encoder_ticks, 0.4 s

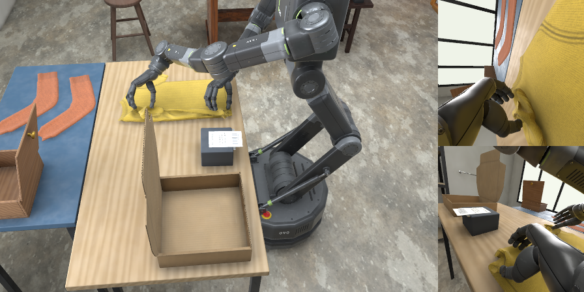R joints 11 31 -63 115 7 -26 52, 286 69 37, 0 62 -79, 81 45 36, 50, tips 15 14 125, 21 79 125, 4 79 125, -12 79 122, -28 80 110. L joints 65 -10 -95 40 20 -83 53, 588 48 45, 0 67 -75, -100 -1 -1, 49, tips 15 -15 124, 21 -78 125, 4 -78 125, -12 -79 122, -28 -80 109. Torso joints 362. Base. Camera 376 1269 1088, -5 -69 -73, -100 7 0
2172,2406,1333,3352,2125,1753,2635,50,15,14,125,21,79,125,4,79,125,-12,79,122,-28,80,110,2788,1935,964,2503,2275,1102,2652,49,15,-15,124,21,-78,125,4,-78,125,-12,-79,122,-28,-80,109,362,0,0,2048

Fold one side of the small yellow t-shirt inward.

2171,2411,1334,3358,2126,1752,2635,49,15,14,125,21,79,125,4,79,125,-13,79,122,-28,81,109,2789,1931,966,2500,2275,1100,2651,49,15,-15,124,21,-79,125,4,-79,125,-12,-79,122,-28,-81,109,362,0,0,2048
